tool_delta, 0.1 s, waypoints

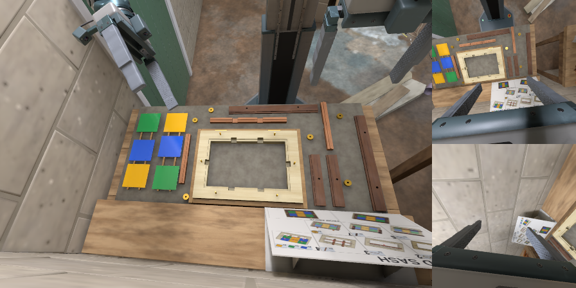R -161 333 283, 43 30 -85, 10 92 38, 128. L 209 347 299, 0 100 0, 100 0 -8, 128. Base. Camera 881, -12 89 45, 99 13 0

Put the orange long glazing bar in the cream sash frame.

R540583514469515537500 L500500500500500500500 B500500500
